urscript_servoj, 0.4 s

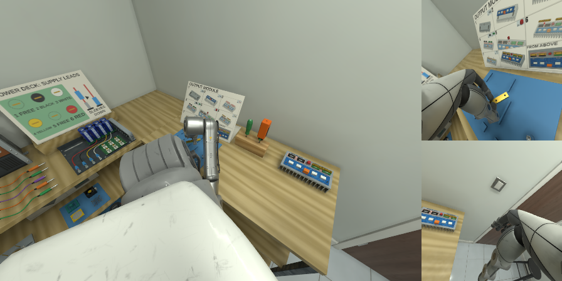R joints 95 49 -59 108 -108 96 -104, 560 -47 405, 0 0 -100, 100 0 0, 104, tips 9 -10 133, 25 112 135, 7 113 135, -11 113 131. L joints 13 0 59 128 -27 -96 16, 262 626 92, 2 3 -100, -7 -100 -3, 0, tips 18 -41 122, 19 -63 123, 7 -49 67, -11 -47 60. Torso joints 758. Base. Head 63 45. Camera 92 74 660, 32 63 -70, 89 -46 0
servoj([1.6510, 0.8588, -1.0237, 1.8896, -1.8925, 1.6820, -1.8140]) # right
rq_move(0) # right
set_thumb([0.009, -0.010, 0.133]) # right
set_index([0.025, 0.112, 0.135]) # right
set_middle([0.007, 0.113, 0.135]) # right
set_ring([-0.011, 0.113, 0.131]) # right
servoj([0.2329, 0.0013, 1.0336, 2.2274, -0.4769, -1.6829, 0.2794]) # left
rq_move(255) # left
set_thumb([0.018, -0.041, 0.122]) # left
set_index([0.019, -0.063, 0.123]) # left
set_middle([0.007, -0.049, 0.067]) # left
set_ring([-0.011, -0.047, 0.060]) # left
set_torso([0.758])
set_base([0.000, 0.000, 0.0000])
set_head([1.0972, 0.7791])

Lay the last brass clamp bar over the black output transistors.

servoj([1.6502, 0.8592, -1.0235, 1.8909, -1.8930, 1.6813, -1.8130]) # right
servoj([0.1047, -0.0330, 0.6960, 2.2997, -0.4652, -1.7483, 0.4412]) # left
set_thumb([0.018, -0.050, 0.118]) # left
set_index([0.021, -0.056, 0.119]) # left
set_middle([0.007, -0.048, 0.068]) # left
set_base([0.000, 0.000, -0.0003])
